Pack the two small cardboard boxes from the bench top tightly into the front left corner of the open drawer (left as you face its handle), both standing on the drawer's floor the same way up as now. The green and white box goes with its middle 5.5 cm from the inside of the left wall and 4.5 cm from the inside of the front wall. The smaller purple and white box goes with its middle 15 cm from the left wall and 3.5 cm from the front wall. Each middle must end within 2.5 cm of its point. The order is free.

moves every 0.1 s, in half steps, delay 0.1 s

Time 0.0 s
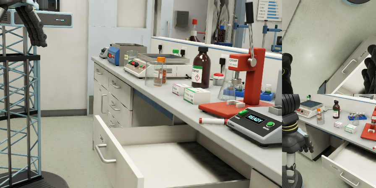C512 R398519536500600500564500577152t500408676i530590678m500590678r470590678e371373618

hold
R507500504t500503500i500497500m500497500r500497500
R518504511500502500500t500507500i500493500m500493500r500493500
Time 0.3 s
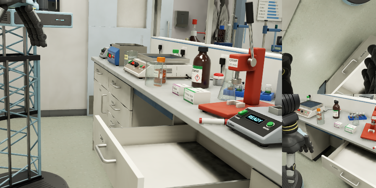C512 R398519536500600500564500577152t500408676i530590678m500590678r470590678e371373617

R540508522500504500500t500510500i500490500m500490500r500490500
R559512536500506500500t500511500i500489500m500489500r500489500
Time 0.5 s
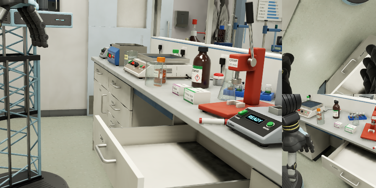C512 R400520537500600500565500576149t500412677i530585679m500585679r470585679e372373618

R579516545500508500500t500509499i500490499m500490499r500490499
R592518552500508500500t500508499i500490499m500490499r500490499
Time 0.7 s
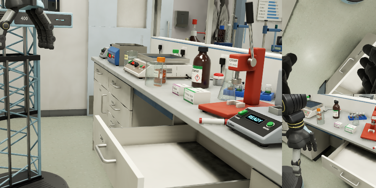C512 R407521541500600500567500574135t500419677i530578679m500578679r470578679e375373619

R597520556500508500500t500506499i500490499m500490499r500490499
R599520558500510500500t500506500i500496500m500496500r500496500
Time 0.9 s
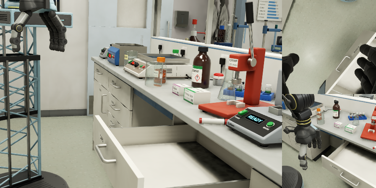C512 R417523546500600500569500572125t500423676i530571678m500571678r470571678e380373621

R599520556500510500500t500507500i500496500m500496500r500496500
R599520556500510500500t500500501i500496501m500496501r500496501
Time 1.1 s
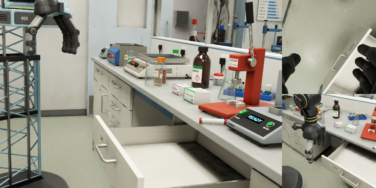C512 R427525552500600500572500570118t500426676i530568678m500568678r470568678e386373623

R597520556500508498500t500510502i500490501m500490501r500490501e564512524
R597520557500508498500t500500499i500499500m500499500r500499500e563514526
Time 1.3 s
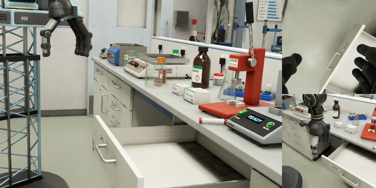C512 R437527558499600500574500567115t500428676i530566678m500566678r470566678e393375625

R599520556500508500500t500503499
R599520556500510500500t500500499
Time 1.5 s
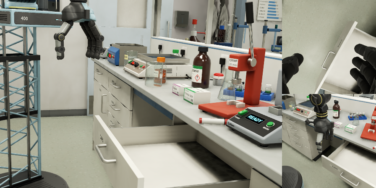C512 R448530564500600500576500565108t500431677i530563678m500563678r470563678e399376628

R597522556500510500500
R597522557500510498500t500501500
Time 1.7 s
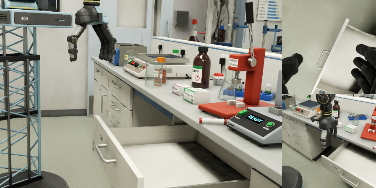C512 R458532570499600500579500562111t500431676i530565678m500565678r470565678e406378630

R597520557500508498500
R597520557500508500500
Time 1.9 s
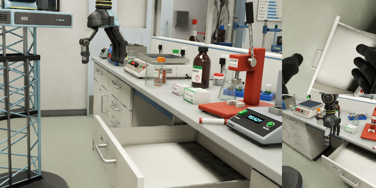C512 R468534575500600501581500559111t500431676i530565678m500565678r470565678e412380633

R599520556498508500500
R599520558500510500500
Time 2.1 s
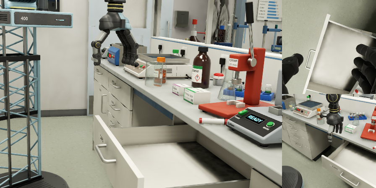C512 R478536581499600500582500557110t500432676i530565678m500565678r470565678e418383636

R597520556500510498500
R596520553500510498500e559534536
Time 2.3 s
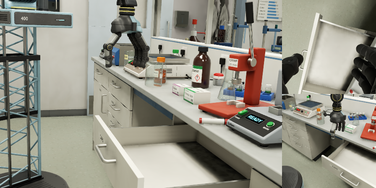C512 R488538587499600500584501554110t500432676i530565678m500565678r470565678e425386639

R597520556499508498500
R599520558498508500500
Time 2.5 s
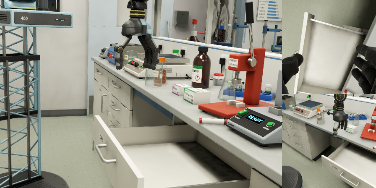C512 R498540592500600500586500551110t500432676i530565678m500565678r470565678e431390643

R599520558500510500500
R597520556500510498500
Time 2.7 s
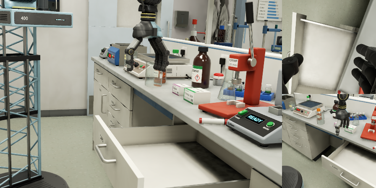C512 R509542599499600500588501548110t500432676i530565678m500565678r470565678e437394647

R595522555500508498500
R595520557500508498500
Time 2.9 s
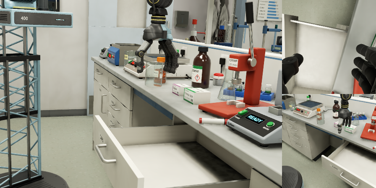C512 R519545604500600500589500545110t500432676i530565678m500565678r470565678e443399650

R597520556499510498500
R597520556499510498500
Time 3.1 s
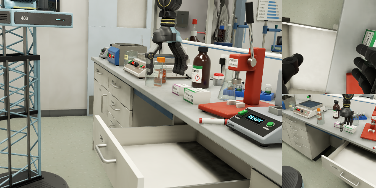C512 R529547610500600500591500542110t500432676i530565678m500565678r470565678e448405654

R597520556500510500500
R599522556500508500500e548578539
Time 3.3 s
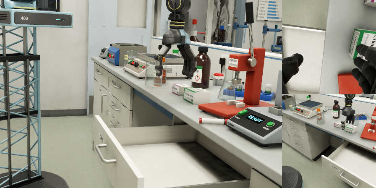C512 R539549616500600500592500538110t500432676i530565678m500565678r470565678e453412658

R594524553500508498500e544580538
R586526551499508498500
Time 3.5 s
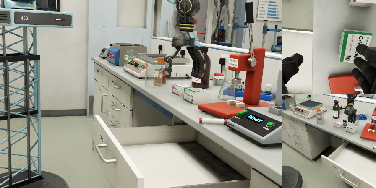C512 R549551622499600500593501536110t500432676i530565678m500565678r470565678e458420661

R572526541
R558528533500502498500
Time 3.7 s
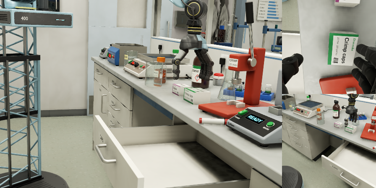C512 R558554627499600500594501533110t500432676i530565678m500565678r470565678e462429665

R536526519
R520522511
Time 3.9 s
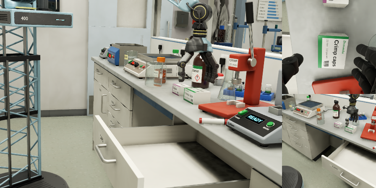C512 R563557630499600500595501532110t500432676i530565678m500565678r470565678e465437667

R507514504
hold
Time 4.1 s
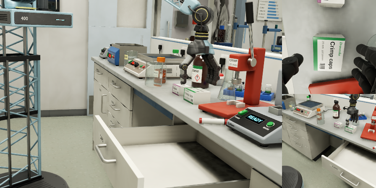C512 R565559631499600500595500532110t500432676i530565678m500565678r470565678e466441667

hold
hold
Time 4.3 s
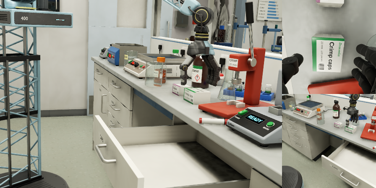C512 R565559631500600500595500532110t500432676i530565678m500565678r470565678e466442667

R500500500
Rt500501500i500499500m500499500r500499500
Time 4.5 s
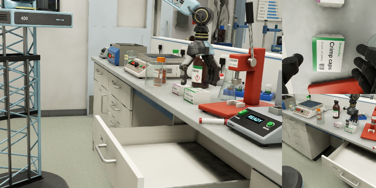C512 R565559631500600500595500532110t500432676i530565678m500565678r470565678e466442667

R500506498t500504500i500496500m500496500r500496500
R499514496t500505500i500495500m500495500r500495500
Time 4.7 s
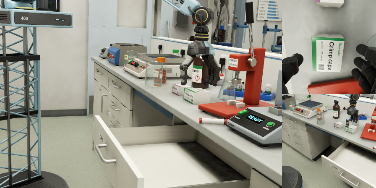C512 R565559631500600500595500532110t500432676i530565678m500565678r470565678e466442667

R498530491t500505500i500495500m500495500r500495500
R500544492i500495500m500495500r500495500
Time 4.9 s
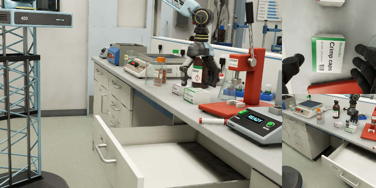C512 R565561630500600500595500532104t500435676i530562678m500562678r470562678e466443667

R500548494i500495500m500495500r500495500
R500544498t500502500i500495500m500495500r500495500
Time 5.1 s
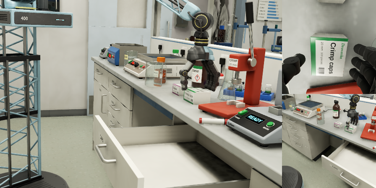C512 R565566629500600500595500532099t500436676i530559678m500559678r470559678e467447666

R500530498t500503500i500495500m500495500r500495500
R500520500t500504500i500495500m500495500r500495500
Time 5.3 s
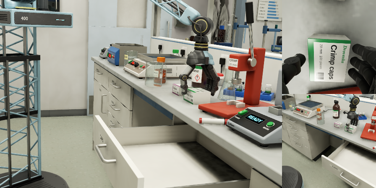C512 R565571629500600500595500532096t500437676i530556678m500556678r470556678e467451665

R500510500t500505500i500495500m500495500r500495500
Ri500495500m500495500r500495500
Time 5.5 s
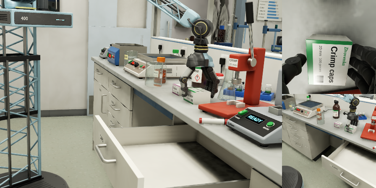C512 R565572629500600500595500532091t500439676i530554678m500554678r470554678e467453665

Rt500504500i500495500m500495500r500495500
Rt500504500i500495500m500495500r500495500
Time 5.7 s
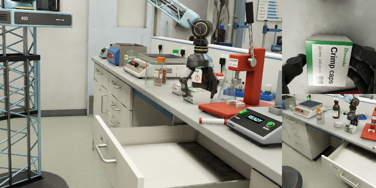C512 R565573629500600500595500532086t500441676i530551678m500551678r470551678e467453665

Rt500504500i500495500m500495500r500495500
Rt500505500i500495500m500495500r500495500
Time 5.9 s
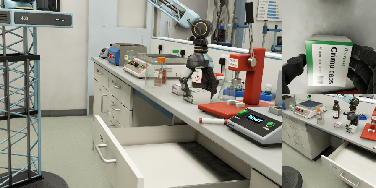C512 R565573629500600500595500532082t500443676i530548678m500548678r470548678e467453665

Rt500505500i500495500m500495500r500495500
Rt500501500i500499500m500499500r500499500
Rt500504500i500499500m500499500r500499500
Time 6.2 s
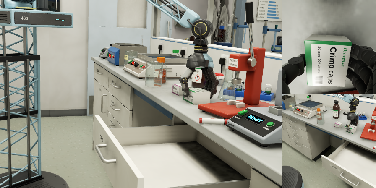C512 R565573629500600500595500532078t500445676i530546678m500546678r470546678e467453665

Rt500507500i500498500m500498500r500498500
Rt500509500i500497500m500497500r500497500
hold
Ri500495500m500495500r500495500
R498492500t500508499
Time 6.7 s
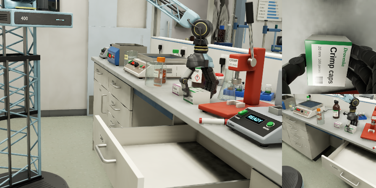C512 R565573629500600500595500532077t500446676i530546678m500546678r470546678e467453665

R498482500
R493462496
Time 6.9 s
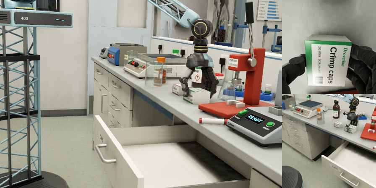C512 R565572629500600500595500532076t500446676i530546678m500546678r470546678e467453665

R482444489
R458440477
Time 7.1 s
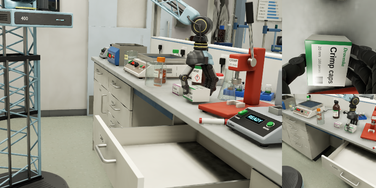C512 R564568629500600500595500532076t500446676i530546678m500546678r470546678e467449665

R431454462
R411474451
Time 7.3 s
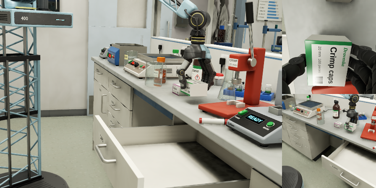C512 R559562626500600500595500532076t500446676i530546678m500546678r470546678e465440664

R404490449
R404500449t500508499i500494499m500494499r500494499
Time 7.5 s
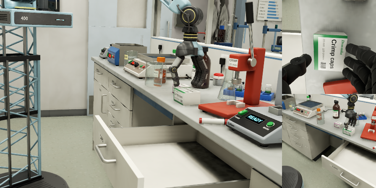C512 R550560621501600500595499532068t500451675i530542678m500542678r470542678e462430662

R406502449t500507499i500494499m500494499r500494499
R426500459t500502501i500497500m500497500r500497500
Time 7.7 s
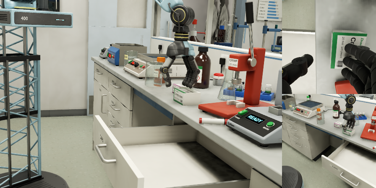C512 R540560616501600500595499532062t500455675i530540678m500540678r470540678e458422658

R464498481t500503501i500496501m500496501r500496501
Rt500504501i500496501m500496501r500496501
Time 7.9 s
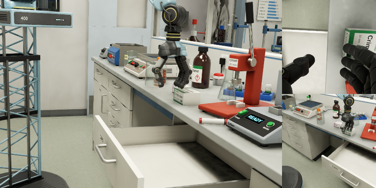C512 R533560612501600500595499532057t500457675i530537678m500537678r470537678e455418655

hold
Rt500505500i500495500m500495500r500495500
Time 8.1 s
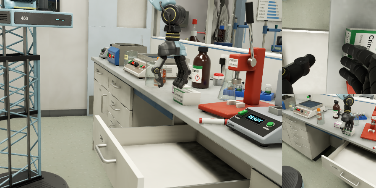C512 R533560612500600500595500532053t500459676i530535678m500535678r470535678e454417655

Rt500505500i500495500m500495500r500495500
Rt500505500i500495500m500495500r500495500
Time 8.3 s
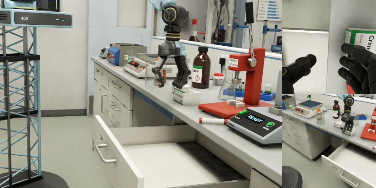C512 R533560612500600500595500532048t500461676i530533678m500533678r470533678e454417655

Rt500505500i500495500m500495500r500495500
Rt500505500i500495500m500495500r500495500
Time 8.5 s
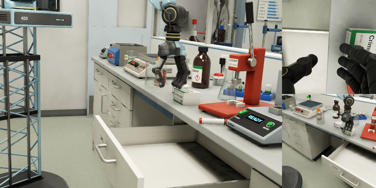C512 R533560612500600500595500532042t500464676i530530678m500530678r470530678e454417655

Rt500501500i500503500m500503500r500503500
Rt500496500i500508500m500508500r500508500
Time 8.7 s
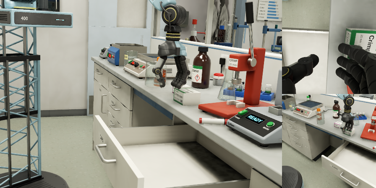C512 R533560612500600500595500532037t500467676i530527678m500527678r470527678e454417655

Rt500492500i500512500m500512500r500512500
Rt500489500i500513500m500513500r500513500
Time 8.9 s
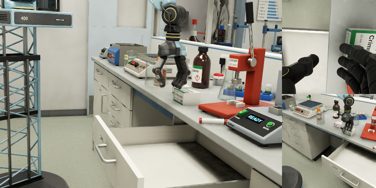C512 R533560612500600500595500532044t500465676i530532678m500532678r470532678e454417655

Rt500488500i500512500m500512500r500512500
Rt500487500i500512500m500512500r500512500
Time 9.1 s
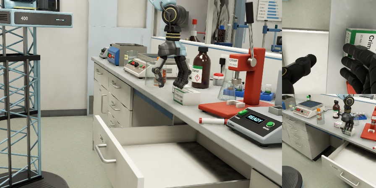C512 R533560612500600500595500532057t500459676i530539678m500539678r470539678e454417655

Rt500490500i500510500m500510500r500510500
Rt500493500r500506500
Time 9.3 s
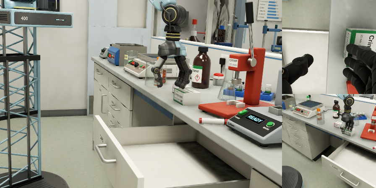C512 R533560612500600500595500532071t500452676i530546678m500546678r470546678e454417655

hold
hold
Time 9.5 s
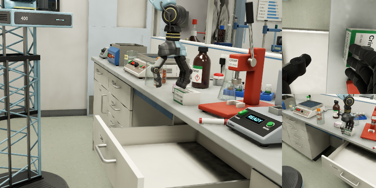C512 R533560612500600500595500532079t500448676i530550678m500550678r470550678e454417655

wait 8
R507500504t500497500i500502500m500502500r500503500
R518498511t500494500i500506500m500506500r500507500
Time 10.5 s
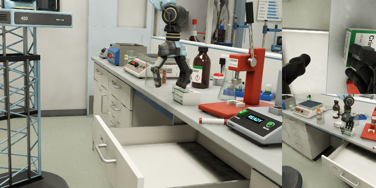C512 R533560612500600500595500532080t500447676i530551678m500551678r470550678e454417655

R534498519t500490500i500509500m500509500r500510500
R549496527t500488500i500511500m500511500r500511500
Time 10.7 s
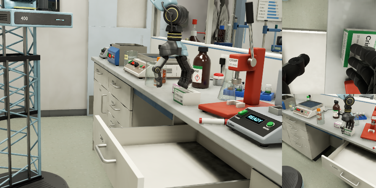C512 R535560613500600500595500532086t500444676i530554678m500554678r470554678e455418655

R558496533t500489500i500510500m500510500r500510500
R562496534
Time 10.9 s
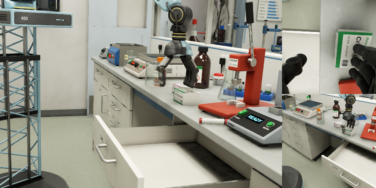C512 R541560616500600500595500532099t500438676i530560678m500560678r470561679e457421657

R554496530
R542498523
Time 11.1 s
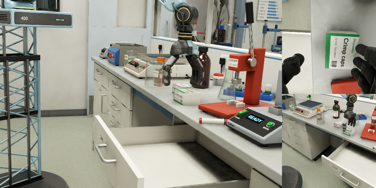C512 R547559620500600500595500532108t500433676i530565678m500565678r470565679e459425659

R528498513
R516498508
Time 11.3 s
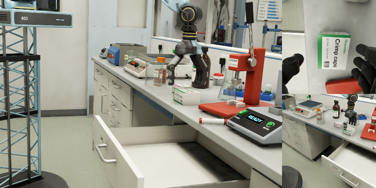C512 R551559622499600500595500532109t500433676i530565678m500565678r470565679e461428661

R507498504
hold
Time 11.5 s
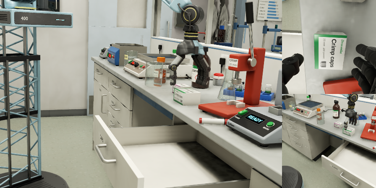C512 R553559623500600500595500532109t500432676i530565678m500565678r470565679e462430661

hold
hold
R500510500t500506500i500498500m500498500r500498500
